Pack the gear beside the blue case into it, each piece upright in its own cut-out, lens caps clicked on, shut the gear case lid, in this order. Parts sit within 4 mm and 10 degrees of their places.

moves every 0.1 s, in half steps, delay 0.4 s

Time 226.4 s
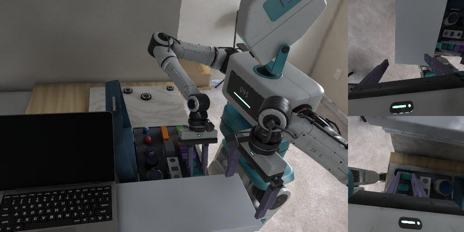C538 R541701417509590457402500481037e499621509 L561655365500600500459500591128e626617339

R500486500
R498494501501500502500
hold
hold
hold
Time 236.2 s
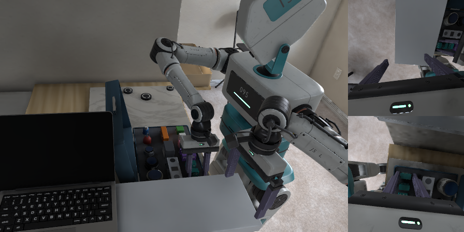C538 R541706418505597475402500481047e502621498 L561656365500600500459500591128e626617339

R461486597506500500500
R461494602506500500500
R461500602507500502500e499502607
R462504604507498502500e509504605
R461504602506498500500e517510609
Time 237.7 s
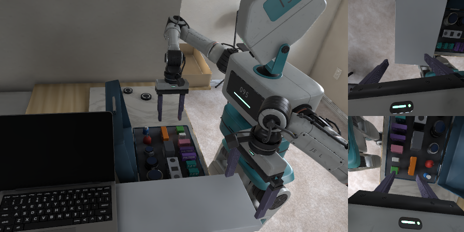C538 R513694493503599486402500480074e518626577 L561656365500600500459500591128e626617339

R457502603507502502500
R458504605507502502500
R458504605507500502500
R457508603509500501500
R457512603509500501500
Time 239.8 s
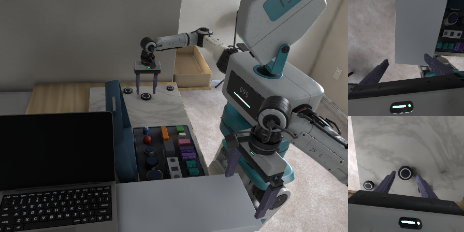C538 R484715567500600500402500480074e553645598 L561656365500600500459500591128e626617339

R500518500
R499512498
R500506500
hold
hold
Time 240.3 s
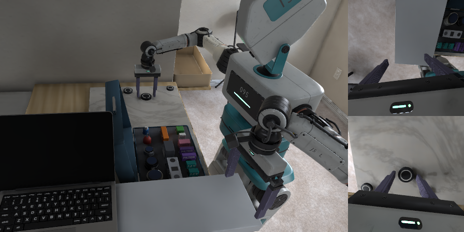C538 R485720567500600500402500481074e552644598 L561656365500600500459500591128e626617339

R500500500500500500460
R500500500500500500460
R500500500500500500460
hold
R500500500500500500460
R500500500500500500490
R500500500500500500490
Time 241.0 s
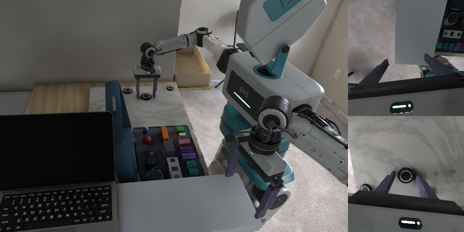C538 R485721567500600500402500481074e552644598 L561656365500600500459500591128e626617339

R500500500500500500490
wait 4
R499480498
R500458496
R504436482e497504499
R506424464e488504496
R506426442
R509436422
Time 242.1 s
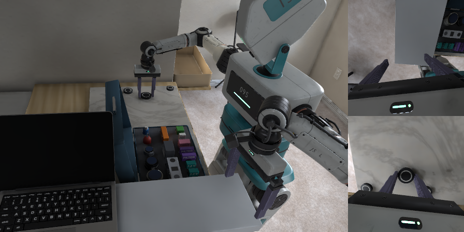C538 R484716567500600500402500481058e552644598 L561656365500600500459500591128e626617339

R512450406
R512462400
R513474397497500499500
R512480395
R512486393
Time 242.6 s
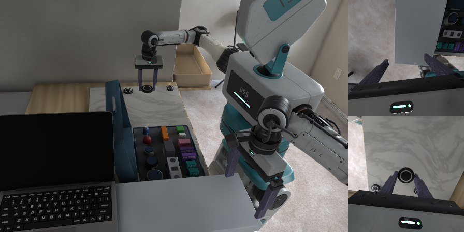C538 R487698549500600501402500481058e544641596 L561656365500600500459500591128e626617339

R514492393
R514496393e434458443
R514496393e435456434
R512494393e439458427
R512496393
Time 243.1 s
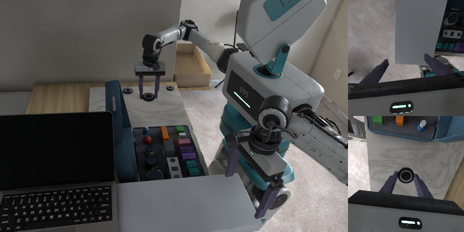C538 R490693523500600501402500481058e530633588 L561656365500600500459500591128e626617339

R512496393
R514496393
R513496391
R511496391
R512496393e476480400
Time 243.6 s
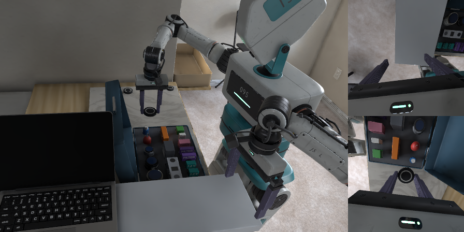C538 R494692490500600501402501481058e508620563 L561656365500600500459500591128e626617339

R514496394
R512496393
R512496393
R512496393
R512498393
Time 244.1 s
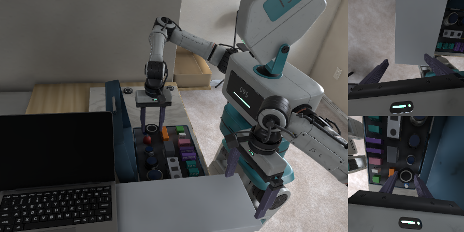C538 R497691463501600501402501481058e500616540 L561656365500600500459500591128e626617339

R512500400
R511502409
R508508424
R506516440
R501520463
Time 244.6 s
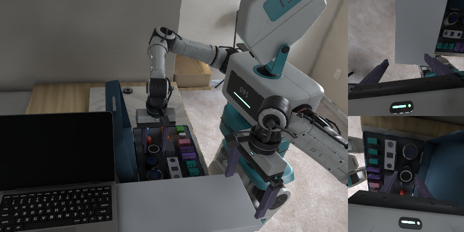C538 R501690431501600501402501481058e501616505 L561656365500600500459500591128e626617339

R499520481
R500514494
Re502494499
hold
hold
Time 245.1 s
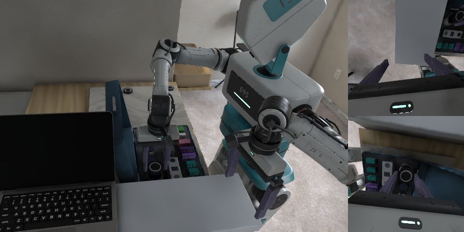C538 R503694417501600500402501481058e505619492 L561656365500600500459500591128e626617339

R502506499
R504510499
R502518499
R500522500
R500518500
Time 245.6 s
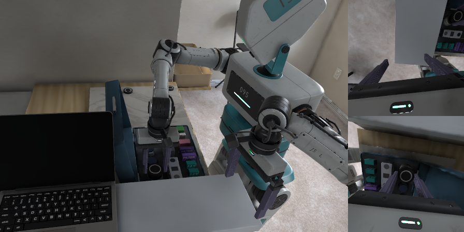C538 R503695416500600500402500481058e505620491 L561656365500600500459500591128e626617339

R500514500
R500512500
R500512500
R500512500
R500514500
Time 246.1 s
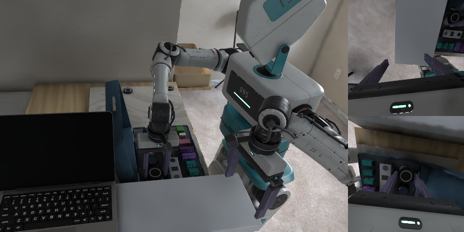C538 R503700416500600500402500481058e505622491 L561656365500600500459500591128e626617339

hold
hold
R500506500
R500500500500500500510
R502498499
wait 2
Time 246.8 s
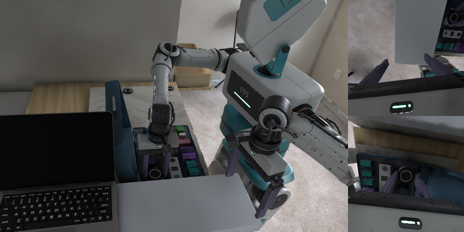C538 R503701416500600500402500481058e505622490 L562655365500600500459500591128e626617339

R500500500
hold
hold
R500492500
R500484500
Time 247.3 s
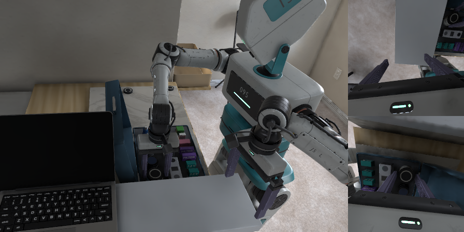C538 R503700416500600500402500481068e505622491 L561655365500600500459500591128e626617339

R500484500
R498490501
R498494501
hold
hold
R500500500500500500464
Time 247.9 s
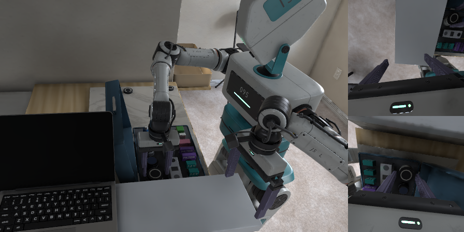C538 R503698416500600500402500481068e505621491 L561655365500600500459500591128e626617339

hold
hold
hold
hold
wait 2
R500506500
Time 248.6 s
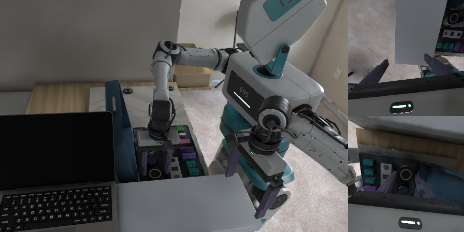C538 R503697416500600500402500481055e505621491 L561656365500600500459500591128e626617339

R500512500
R500518500
R500520500
R500524500
R500528500
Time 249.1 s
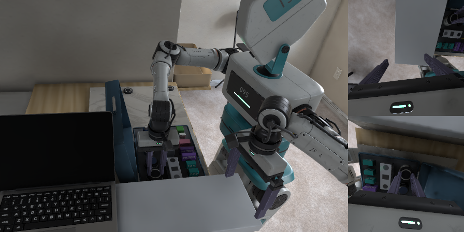C538 R503699416500600500402500481032e505621491 L561656365500600500459500591128e626617339

hold
hold
R502514499
R501500502500500500500
R503484508
R503468520498500501527
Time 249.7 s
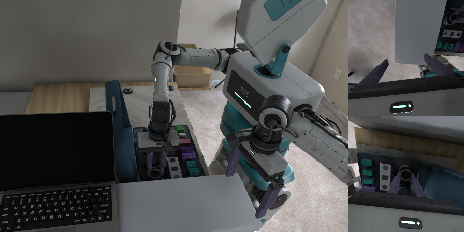C538 R503699416500600499402500481032e505622491 L562655365500600500459500591128e626617339

R503466548
R505476577
R506488596
R507496604502500499500
R508500608e490486600
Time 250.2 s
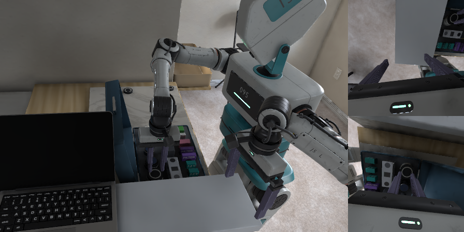C538 R504694422499600499402499481032e503618497 L562655365500600500459500591128e626617339

R508502608
R508502608
R509504610
R509504610
R509502610
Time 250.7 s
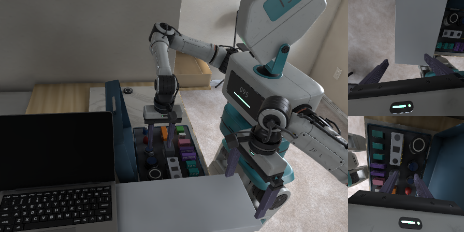C538 R505692447499600499402499481058e499614519 L561655365500600500459500591128e626617339

R506502609e534512605
R506502609
R508504608
R508504608
R508502608
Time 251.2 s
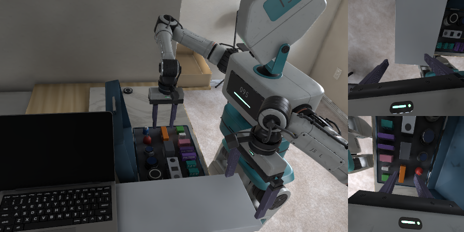C538 R508693479499600498402499481058e505617555 L561655365500600500459500591128e626617339

R507502611504500499500
R507502611
R506502609
R506502609
R506502609e607568546
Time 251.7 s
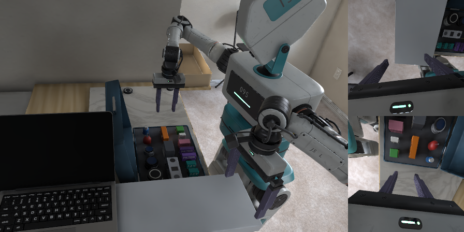C538 R510693506499600498402499481058e519626579 L561656365500600500459500591128e626617339

R506502609
R508504608e599546519
R509504610e602520516
R507504612e598496511
R507506612e594478506
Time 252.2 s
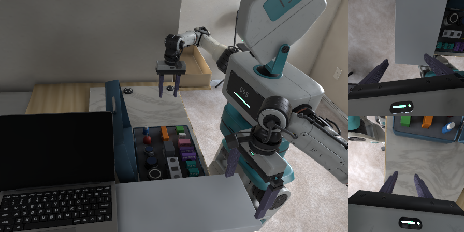C538 R512694535499600499402499481058e548643597 L562656365500600500459500591128e626617339

R507510611e584462501
R506518609e571454497
R505528605e556470494
R504538592e540490494
R505548577e528504494
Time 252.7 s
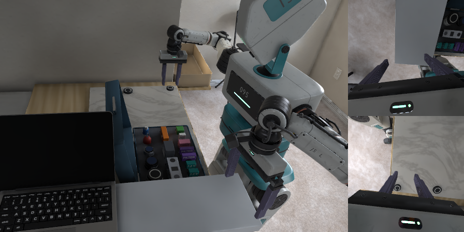C538 R515696568500600499402500481058e581646601 L561655365500600500459500591128e626617339

R505554554e518506496
R503552531e508506497
R501542515
R500530506
R499516503
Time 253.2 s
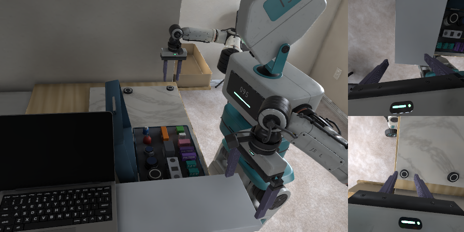C538 R516705590500600499402500481058e590642599 L561655365500600500459500591128e626617339

hold
hold
hold
R500510500500498500500
R500520500
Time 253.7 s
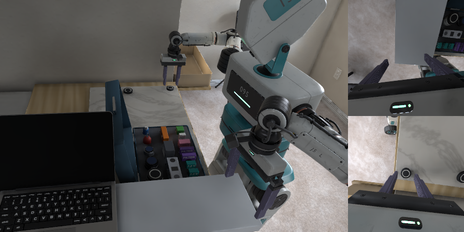C538 R516714593500600500402500481058e591643599 L561656365500600500459500591128e626617339

R500524500
R500524500
R500520500
R501514502
hold
R500502500
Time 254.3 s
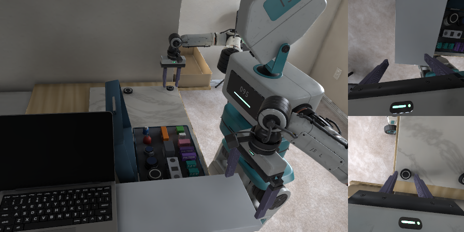C538 R516718593500600500402500480058e591643599 L561656365500600500459500591128e626617339

R500500500500500500460
R500500500500500500460
R500500500500500500460
R500500500500500500460
R500500500500500500490
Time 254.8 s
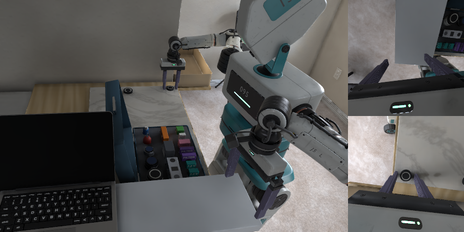C538 R516721593500600500402500480058e591643599 L561656365500600500459500591128e626617339

R500500500500500500490
R500500500500500500490
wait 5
R501480497e502502499
R500458494e502502499
R497438480e498498501
R492424462e486494503
R490428440e474494505
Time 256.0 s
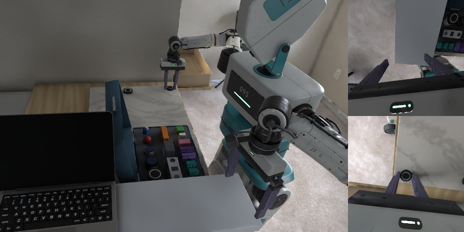C538 R516720593500600500402500480041e591643599 L561656365500600500459500591128e626617339

R487440419499500498500e456492508
R484454406e446494509
R485466397e434494507
R485478395e422494503
R484486393
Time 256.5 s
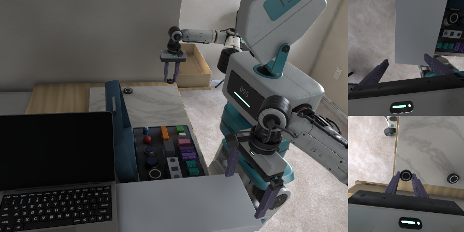C538 R515702582500600500402500480041e586642600 L561655365500600500459500591128e626617339

R484492393
R484496393
R483498391
R483500391
R484502393
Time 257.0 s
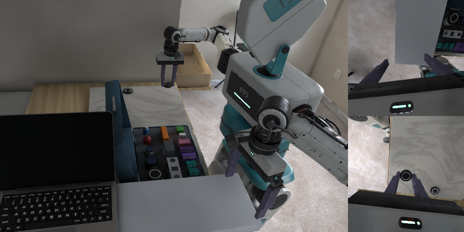C538 R511695557500600501402500480041e569640601 L562656365500600500459500591128e626617339

R484500393
R483500391e393488431
R483500391e400486420
R484500393e410484414
R484500393e420492410
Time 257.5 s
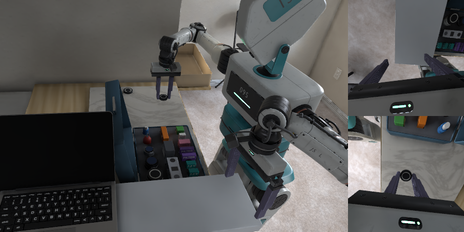C538 R506695524500600501402501480041e532637590 L561655365500600500459500591128e626617339

R484500393e429494400
R484502393e439496399
R484500393e450494399
R484500393498502501500
R486504399
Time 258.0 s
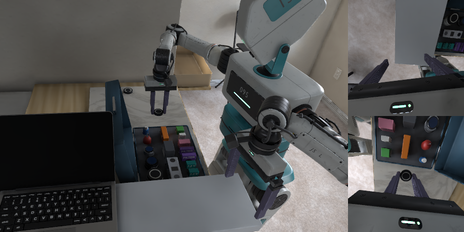C538 R501695494501600501402501480041e507634565 L561655365500600500459500591128e626617339

R487506407
R489512423
R489520442
R493524464
R498522482
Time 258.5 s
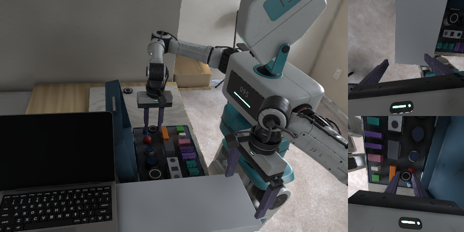C538 R497695468501600501402501481041e498633542 L561656365500600500459500591128e626617339

R499512492
R499504498
hold
hold
R503504501
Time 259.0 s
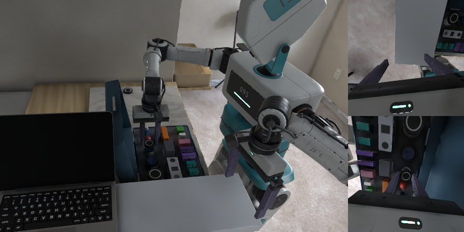C538 R495700453501600500402501481041e496635528 L561656365500600500459500591128e626617339

R504510500500498500500
R504514499
R502516499
R500514500
R498512501
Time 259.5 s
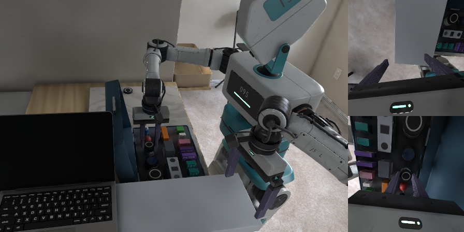C538 R496701453500600500402500481041e496636528 L561656365500600500459500591128e626617339

R500512500
R500512500
R500512500
R500514500
R500516500
